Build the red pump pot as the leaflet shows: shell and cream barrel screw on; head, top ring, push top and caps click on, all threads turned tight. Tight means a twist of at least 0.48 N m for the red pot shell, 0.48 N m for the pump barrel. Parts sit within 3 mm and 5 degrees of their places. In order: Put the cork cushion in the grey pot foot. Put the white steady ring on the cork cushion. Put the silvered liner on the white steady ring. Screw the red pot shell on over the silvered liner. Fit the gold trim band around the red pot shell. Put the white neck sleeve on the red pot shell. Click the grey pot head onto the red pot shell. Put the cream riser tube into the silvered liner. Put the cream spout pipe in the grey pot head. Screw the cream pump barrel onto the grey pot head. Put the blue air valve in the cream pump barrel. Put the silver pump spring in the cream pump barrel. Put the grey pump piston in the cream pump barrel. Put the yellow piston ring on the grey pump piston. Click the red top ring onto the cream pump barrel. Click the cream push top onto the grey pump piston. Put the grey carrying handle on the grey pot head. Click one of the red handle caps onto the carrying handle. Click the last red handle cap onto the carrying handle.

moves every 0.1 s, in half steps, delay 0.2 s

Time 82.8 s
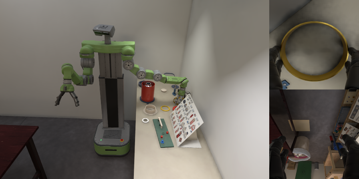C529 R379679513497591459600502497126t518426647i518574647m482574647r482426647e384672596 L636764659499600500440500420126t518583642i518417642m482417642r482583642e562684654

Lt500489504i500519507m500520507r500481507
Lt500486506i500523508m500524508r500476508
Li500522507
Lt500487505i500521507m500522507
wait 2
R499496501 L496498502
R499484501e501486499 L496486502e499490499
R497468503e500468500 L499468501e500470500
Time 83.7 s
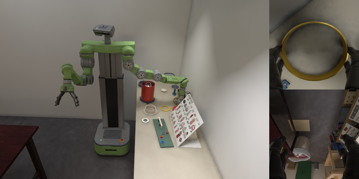C529 R379678512497591459600502497126t518426647i518574647m482574647r482426647e384672596 L636764659499600500440500420126t519581642i518420643m482420643r482581642e561684654

R497452503e500454500 L500450503e500452500
R497448503e501450499 L497444503e500450500
R497448503e501448499 L496444502e499450499
R497458503e501456501 L497456500e501452499
R497470503e501470501 L497470500e503464500
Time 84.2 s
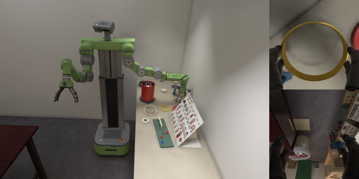C529 R379667513497591459600502497126t518426647i518574647m482574647r482426647e384661596 L636753659500600500440500420126t519581642i518420643m482420643r482581642e561674654

R499488501 Le501482499
hold
hold
hold
hold
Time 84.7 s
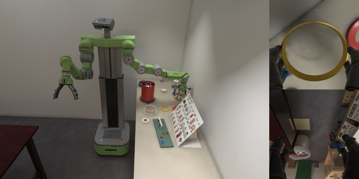C529 R379664512497591459600502497126t518426647i518574647m482574647r482426647e385657596 L636750659499600500440500420126t519581642i518420643m482420643r482581642e561670654

L497476489499500499500t498487505i501520507r501476508
L497454475
L495428456499498499500
L491414445500496500500
L490404438500496500500
L491404437500496500500
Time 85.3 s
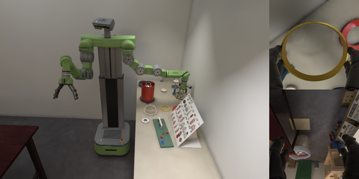C529 R379664513497591459600502497126t518426647i518574647m482574647r482426647e384657596 L636739652501600500441500419126t519581642i518420643m482419643r482581642e558668650

L491402437499496501500
L491400437500496503500i501519506m501521507r501476508e503460470
L493400438500496503500e508458469
L491400437
L490400435499496501500
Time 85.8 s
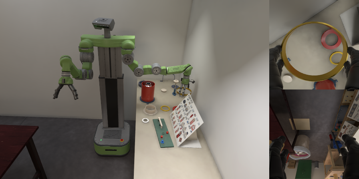C529 R379664512497591459600502497126t518426647i518574647m482574647r482426647e385657596 L634715636501600500444501417126t519581642i518420643m482419643r482581642e557659642

L486406434
L480412428500496500500e503452462
L472420421500494500500e500462456
L464436413499492501500e492468454
L457450409499494501500
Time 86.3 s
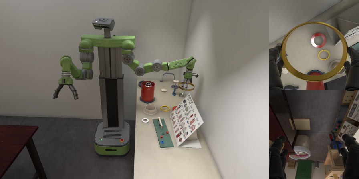C529 R379664512497591459600502497126t518426647i518574647m482574647r482426647e384657596 L630691617501600500447501415126t519581642i518420643m482419643r482581642e556646633

L447470405501494501500
L441484403501494501500
L438492405499492501500
L438496405499492501500
L435498405499494501500
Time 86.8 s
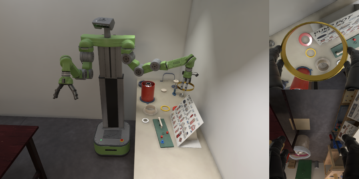C529 R379664512497591459600502497126t518426647i518574647m482574647r482426647e385657597 L618682593501600501453501412126t519581642i518420643m482419643r482581642e549643621

L435498405499494501500i501519506m501521507r501475508
L435498405500492500500
L437498404500492500500
L437498404499494501500
L435498408497494500500i501518506m501522507r501475508
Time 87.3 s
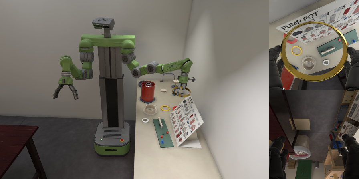C529 R379664512497591459600502497126t518426647i518574647m482574647r482426647e385657597 L602682567500600501459501409126t519581642i518420643m482419642r482581642e542644608

L427500414497494500500i501518506m501522507r501475508
L417502422499492499500i501518506m501522507r501475508
L408506432500492500500i501518506m501522507r501475508
L401508442499492501500i501518506m501522507r501475508
L394512457499492501500i501518506m501522507r501475508
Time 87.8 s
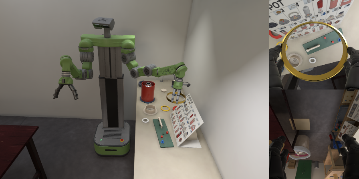C529 R379664512497591459600502497126t518426647i518574647m482574647r482426647e385657597 L583683544501600500465501406126t519581642i518420643m482419642r482581642e533647597

L390516470500492500500i501518506m501522507r501475508
L388518482500494500500i501519506m501522507r501475508
L386518486499494501500i501519507m501522508r501475508
L385518487500492503500i501519507m501522508r501475508
L386518486501492501500i501519507m501522508r501475508
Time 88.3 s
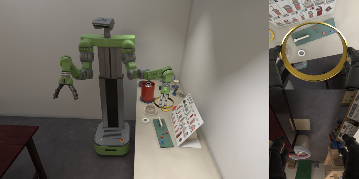C529 R379664512497591459600502497126t518426647i518574647m482574647r482426647e385657597 L555687534501600500471500404126t519581642i518420643m482419642r482581642e517653597

L386518486501494501500i501519507m501522508r501476508
L386518486500494503500i501519507m501522508r501476508
L385520487500494503500i501519507m501523508r501476508
L387520489501492501500i501519507m501523508r501476508
L388518487501492501500i501519506m501523507r501476507
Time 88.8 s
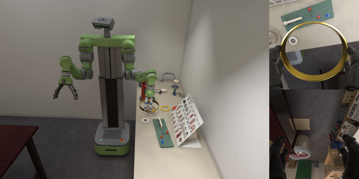C529 R379664512497591459600502497126t518426647i518574647m482574647r482426647e385657597 L526692530500600500478500402126t519580643i518419643m482419642r482580643e502658599

L388518487499492501500i501519506m501523507r501476507
L388520487499494501500i501519506m501523507r501476507
L388520487501494501500i501519507m501522508r501476508
L386518486501494501500i501519507m501522508r501476508
L389518486499492501500i501519507m501522508r501476508
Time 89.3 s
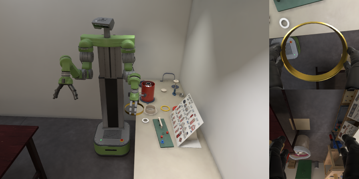C529 R379664512497591459600502497126t518426647i518574647m482574647r482426647e385657597 L496698527501600500484500401126t519580643i518419642m482419642r482580643e490663598

L388520487499492501500i501520507m501523508r501476508
L388518487499492501500i501520507m501523508r501476508
L388518487499494501500i501520507m501523508r501476508
L388518487499494501500i501520507m501523508r501476508
L388518487499494501500i501520507m501523508r502476508
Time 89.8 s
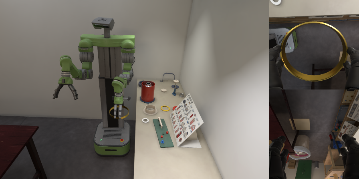C529 R378664512497591459600502497126t518426647i518574647m482574647r482426647e385657597 L467703522501600500491500400126t519580643i518419643m482419642r482580643e477668593

L389518486499492501500i501520507m502523508r502476508
L394518487499492501500i502520507m502523508r502476508
L399516490497494503500i502520507m502523508r502477508
L422512492497496503500i502520507m502524508r502477508
L448506494i502520506m502524507r502477507
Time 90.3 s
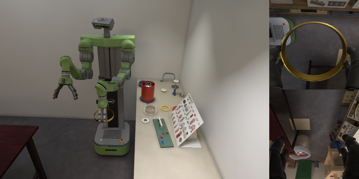C529 R378664512497591459600502497126t518426647i518574647m482574647r482426647e385657597 L438708519501600501498501400126t519580643i518419643m482419642r482580643e462671586

L476502499499498501500i502520506m502524507r502476507
Lt498487504i502520506m502523507r502476507
Li502519507m502523508r502476508
Li502519507m502523508r502477508
Li502519507m502523508r502477508
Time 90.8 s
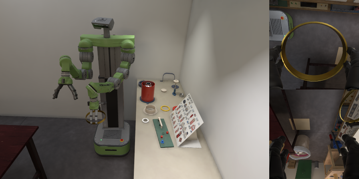C529 R378664512497591459600502497126t518426647i518574647m482574647r482426647e385657597 L427710518500600500500500400126t518581642i518420642m482419642r482581643e458671585

L501498501i502520507m502524508r502477507
Li502520507m502524508r502477507 B500499504
Li502520507m502524508r502477507 B499497516
Li502520507m502523508r502477507 B498495532
Li502520507m502523508r502477507 B497492548
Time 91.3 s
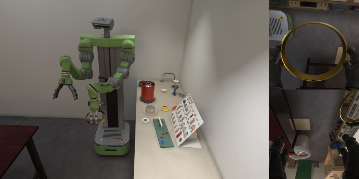C529 R379664512498591459600502498126t518426647i518574647m482574647r482426647e385657596 L428710517500600500501500400126t518580642i518419642m482419642r482580643e459671585

Li502520507m502524508r502477507 B496490561
Li501520507m502524508r502478507 B495488569
Li501520507m501524508r501478507 B495488570
Li501520507m501524508r501478507 B496489568
Li501520507m501524508r501478507 B496490561
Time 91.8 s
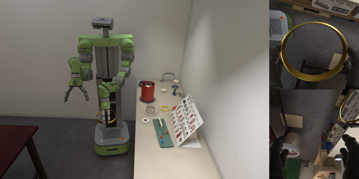C529 R407664505506591459598502518126t518426647i518574647m482574647r482426647e397657588 L454710520500600500520500402126t518580642i518419642m482419642r482580643e471671593

Li501520507m501524508r501478507 B497492548
Li501520507m501524508r501478507 B498495532
Li501520507m501525508r501478507 B499498516
Li501520507m501525508r501478507 B499499512
Li501520507m501524508r501478507 B498499521
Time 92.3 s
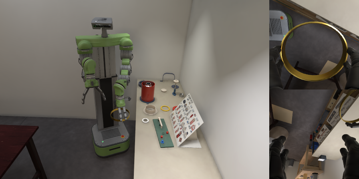C529 R432664504513591461594502535126t518426647i518574647m482574647r482426647e407657584 L476710527500600500537500407126t518580642i518419642m482419642r482580643e479671601

Li501520507m501524508r501478507 B497498538
Li501520507m501524508r501478507 B496497553
Li501520507m501525508r501478507 B495496563
Li501520507m501525508r501478507 B494495569
Li501520507m501525508r501478507 B494495571
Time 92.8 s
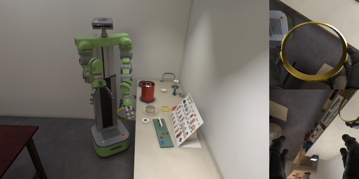C529 R452664506518591463589502546126t518426647i518574647m482574647r482426647e418657583 L492710534500600500548500412126t518580642i518419642m482419642r482580643e487671610

Li501520507m501524508r501478507 B494496567
Li501520507m501524508r501478507 B495497558
Li501520507m501525508r501478507 B496497545
Li501521507m501525508r501479507 B498498529
Li501521507m501525508r501479507 B499499513
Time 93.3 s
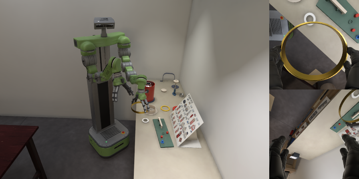C529 R486664518525591468576502565126t518426647i518574647m482574647r482426647e435657585 L519710555500600500567500426126t518580642i518419642m482419642r482580643e497671626

Li501520507m501525508r501479507 B499500512
Li501520507m501525508r501479507 B497499524
Li501520507m501525508r501479507 B495498542
Li501521507m501525508r501479507 B492497556
Li501521507m501525508r501479507 B491497566
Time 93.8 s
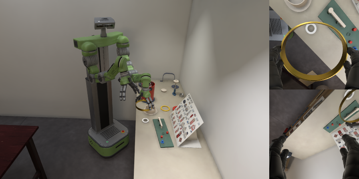C529 R497664523528591470570502571126t518426647i518574647m482574647r482426647e442657586 L527710563500600500573500432126t518580642i518419642m482419642r482580643e500671633

Li501521507m501525508r501479507 B491497570
B491496570
B492497564
B493497553
B495498539
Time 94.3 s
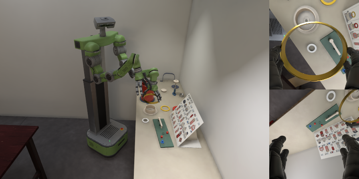C529 R527664548534591477551502586126t518426647i518574647m482574647r482426647e458657595 L547710593500600500587500451126t518580642i518419642m482419642r482580643e503671654

B497499522
B499500511
B498500516
B495500532
B493500548
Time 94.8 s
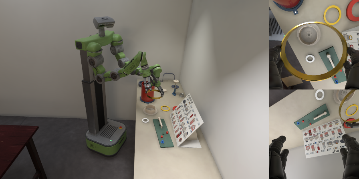C529 R538664560536591481542502591126t518426647i518574647m482574647r482426647e464657600 L553710607500600500592500460126t518580642i518419642m482419642r482580643e503671662

B492500560
B491501568
B490501571
B490500568
B491500561
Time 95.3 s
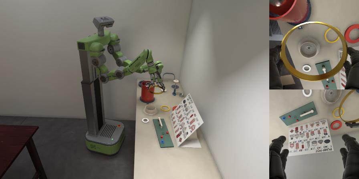C529 R555664588539591489523502597126t518426647i518574647m482574647r482426647e475657613 L561710637500600500598500479126t518580642i518419642m482419642r482580643e500671683

B493500550
Lt499487505i501521507m501526508r501480507 B495500535
B498500517
hold
hold
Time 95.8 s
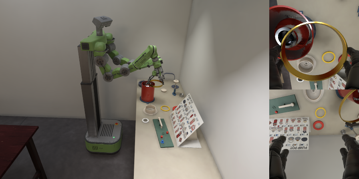C529 R565664616541591496505502600126t518426647i518574647m482574647r482426647e482657624 L562710665500600500600500497126t518580642i518419642m482419642r482581643e496671697

hold
hold
Li501520507m501525508r501479507
hold
hold
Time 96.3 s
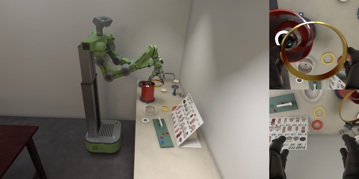C529 R566664616541591496505502600126t518426647i518574647m482574647r482426647e482657624 L562710665500600500600500497126t518581642i518420642m482419642r482581643e496671697

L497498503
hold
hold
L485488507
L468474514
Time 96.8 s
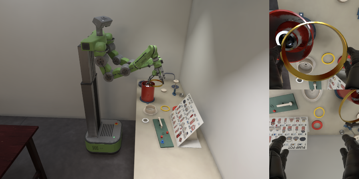C529 R566664616541591496505502600126t518426647i518574647m482574647r482426647e482657624 L562710665500600500600500497126t518581642i518420643m482419642r482581642e496671697

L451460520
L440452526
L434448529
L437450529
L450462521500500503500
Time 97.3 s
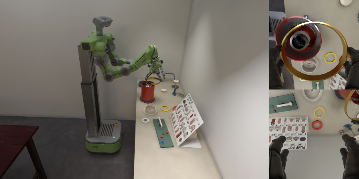C529 R566664616541591496505502600126t518426647i518574647m482574647r482426647e482657624 L552702669501600499600499497126t518581642i518420643m482419642r482581642e485667702

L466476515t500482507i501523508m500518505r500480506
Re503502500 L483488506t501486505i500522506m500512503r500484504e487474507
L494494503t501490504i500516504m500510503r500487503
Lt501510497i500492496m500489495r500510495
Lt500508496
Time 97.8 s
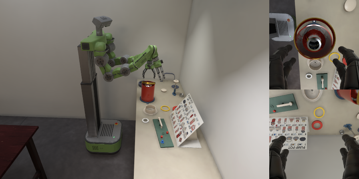C529 R566664616541591496505502600126t518426647i518574647m482574647r482426647e482657624 L543695673500600499600500497100t518561650i518446651m482449652r482552652e478659705

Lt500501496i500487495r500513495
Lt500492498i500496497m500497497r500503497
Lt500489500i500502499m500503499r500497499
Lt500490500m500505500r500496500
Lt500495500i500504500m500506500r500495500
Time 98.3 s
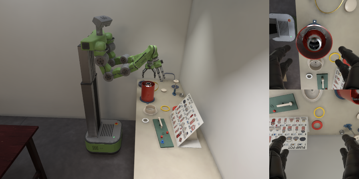C529 R566664616541591496505502600126t518426647i518574647m482574647r482426647e482657624 L543695673500600500600500497108t518561646i518437647m482438646r482562647e478659705

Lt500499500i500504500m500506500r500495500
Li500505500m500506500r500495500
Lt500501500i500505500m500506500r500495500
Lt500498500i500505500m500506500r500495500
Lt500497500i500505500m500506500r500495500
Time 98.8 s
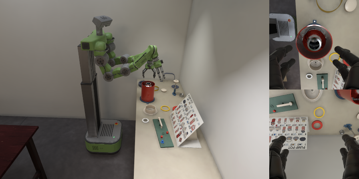C529 R566664616541591496505502600126t518426647i518574647m482574647r482426647e482657624 L543695673500600500600500497097t518556647i518443647m482447646r482555646e478659705

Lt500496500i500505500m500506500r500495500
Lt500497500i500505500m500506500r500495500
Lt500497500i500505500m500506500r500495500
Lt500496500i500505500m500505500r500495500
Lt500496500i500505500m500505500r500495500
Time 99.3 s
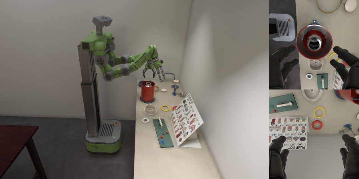C529 R566664616541591496505502600126t518426647i518574647m482574647r482426647e482657624 L543695673500600500600500497085t518552647i518450647m482455646r482548646e478659705

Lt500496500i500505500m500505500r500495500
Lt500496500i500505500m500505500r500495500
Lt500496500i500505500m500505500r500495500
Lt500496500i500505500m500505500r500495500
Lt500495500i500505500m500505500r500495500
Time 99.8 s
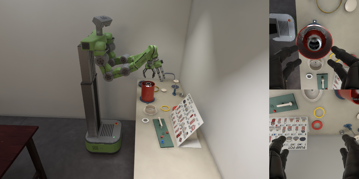C529 R566664616541591496505502600126t518426647i518574647m482574647r482426647e482657624 L543695673500600500600500497073t518546647i518457647m482462646r482541646e478659705

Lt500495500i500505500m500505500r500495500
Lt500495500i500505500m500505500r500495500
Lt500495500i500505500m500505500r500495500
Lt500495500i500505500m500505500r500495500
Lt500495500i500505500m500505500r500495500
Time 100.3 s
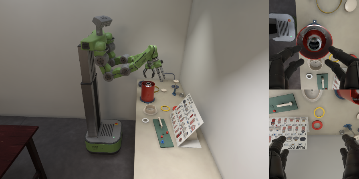C529 R566664616541591496505502600126t518426647i518574647m482574647r482426647e482657624 L543695673500600500600500497059t518539647i518464647m482469646r482534646e478659705

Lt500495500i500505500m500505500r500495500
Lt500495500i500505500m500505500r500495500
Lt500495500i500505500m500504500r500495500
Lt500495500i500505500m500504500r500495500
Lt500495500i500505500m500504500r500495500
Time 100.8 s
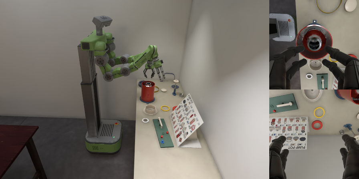C529 R566664616541591496505502600126t518426647i518574647m482574647r482426647e482657624 L543695673500600500600500497044t518531647i518471647m482476646r482527646e478659705

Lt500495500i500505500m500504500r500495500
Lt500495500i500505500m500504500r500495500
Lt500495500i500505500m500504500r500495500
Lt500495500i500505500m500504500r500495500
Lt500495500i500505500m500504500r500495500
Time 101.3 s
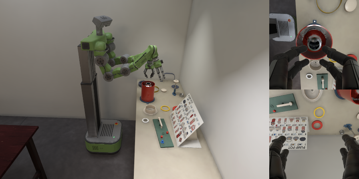C529 R566664616541591496505502600126t518426647i518574647m482574647r482426647e482657624 L543695673500600500600500497030t518524647i518478647m482482646r482520646e478659705

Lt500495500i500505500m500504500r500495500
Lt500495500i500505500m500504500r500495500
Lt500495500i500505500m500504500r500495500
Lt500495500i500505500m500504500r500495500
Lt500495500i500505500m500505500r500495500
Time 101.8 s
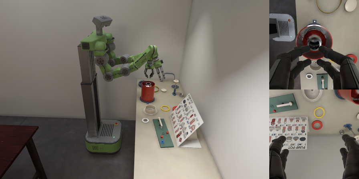C529 R566664616541591496505502600126t518426647i518574647m482574647r482426647e482657624 L543695673500600500600500497015t518516647i518485647m482487646r482513647e478659705

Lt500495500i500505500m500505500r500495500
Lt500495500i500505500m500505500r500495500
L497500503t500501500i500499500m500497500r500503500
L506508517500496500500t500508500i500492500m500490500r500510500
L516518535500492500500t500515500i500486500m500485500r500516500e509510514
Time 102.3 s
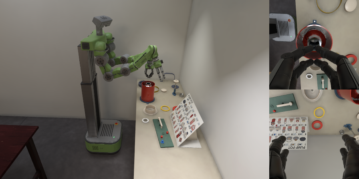C529 R566664616541591496505502600126t518426647i518574647m482574647r482426647e482657624 L543695673500600500600500497001t518508647i518491647m482493647r482507647e478659705

L530532556500488500500t500517500i500482500m500482500r500519500e513512524
L539544575500482500500t500518500i500481500m500481500r500519500e516516532
L543552588500480500500t500518500i500480500m500480500r500519500e518516536
L543552591500480497500t500518500i500480500m500480500r500519500
L539552592500480497500t500518500i500480500m500480500r500520500
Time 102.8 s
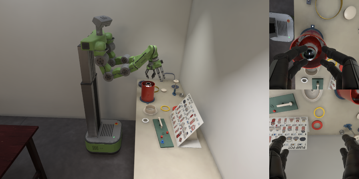C529 R566664616541591496505502600126t518426647i518574647m482574647r482426647e482657624 L551703686499600500600501508042t518530647i518471647m482472647r482529647e481662712

L536552595501478499500t500518500i500481500m500481500r500520500
L532550597501478499500t500518500i500481500m500481500r500519500
L527550597501480499500t500518499i500481499m500481499r500519499
L524550594501480499500t500517500i500481499m500481499r500519499
L521548591501482499500t500514499i500482497m500481497r500519497
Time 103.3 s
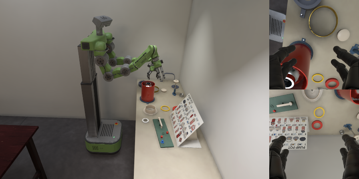C529 R566664616541591496505502600126t518426647i518574647m482574647r482426647e482657624 L561717710499600500596501526099t518558647i518442647m482443647r482558647e486670722

L516538576500484497500t500516495i500482493m500482493r500518493
L510526554500488497500t500517490i500483490m500483490r500517490
L505512530t500514491m500488492r500512492
hold
Li500497498
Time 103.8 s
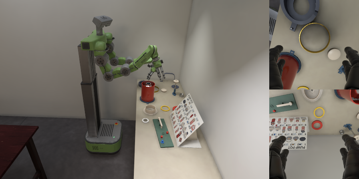C529 R566664616541591496505502600126t518426647i518574647m482574647r482426647e482657624 L566727729500600499592500539126t518584640i518416640m482416640r482585640e489674729

L496498499
L497500500
L497514500
L497534497
L497560497
